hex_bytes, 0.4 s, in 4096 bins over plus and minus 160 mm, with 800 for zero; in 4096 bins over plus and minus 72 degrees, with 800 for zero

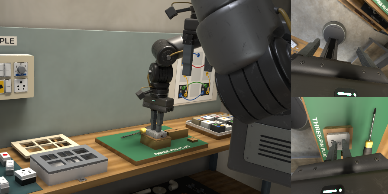R 68 400 1272, 0 100 0, -75 0 66, 15. L 141 117 884, 0 100 0, 56 0 83, 110. Camera 1344, 2 22 98, 100 -7 0

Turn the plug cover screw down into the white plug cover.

7F97FF7FA8038042E3DC1800800800800800800000
